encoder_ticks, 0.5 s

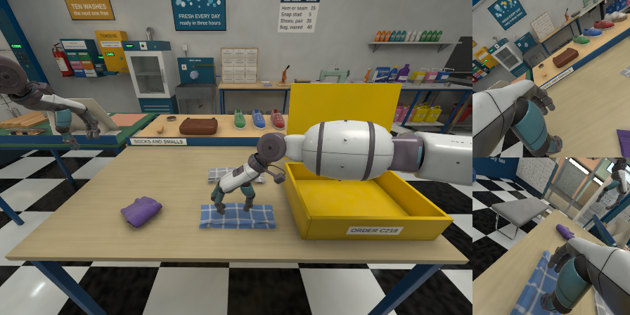R joints 123 39 -101 104 109 -48 -36, 676 6 58, 0 0 -100, -1 100 0, 60, tips 21 18 153, 34 98 154, 9 98 154. L joints 146 71 -106 91 -95 62 -158, 800 521 254, 0 0 -100, -100 0 0, 60, tips 21 -18 153, 34 -98 154, 9 -99 154. Torso joints 367. Base. Head 0 32. Camera 246 0 520, 85 0 -52, 0 -100 0
3453,2494,904,3228,3293,1499,1643,60,21,18,153,34,98,154,9,98,154,3710,2857,845,3083,965,2755,249,60,21,-18,153,34,-98,154,9,-99,154,367,0,0,2048,2047,2407

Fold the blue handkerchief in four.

3426,2490,883,3224,3270,1532,1635,60,21,18,153,34,98,154,9,98,154,3710,2856,845,3083,966,2756,248,61,21,-18,153,34,-98,154,9,-99,154,367,0,0,2048,2046,2406
